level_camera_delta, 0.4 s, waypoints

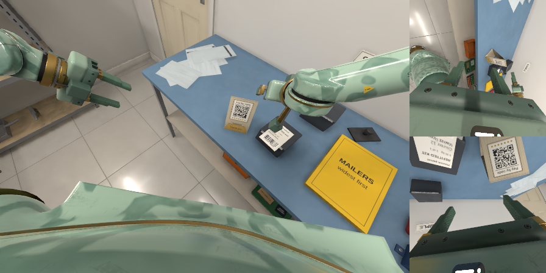R 232 342 341, 17 72 67, -96 -1 26, 110. L -242 309 309, 58 77 27, 69 -64 32, 60. Base. Camera 1364, 0 87 49, 100 0 0

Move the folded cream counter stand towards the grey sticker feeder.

R516492497500500500500 L500500500500500500500 B500500500
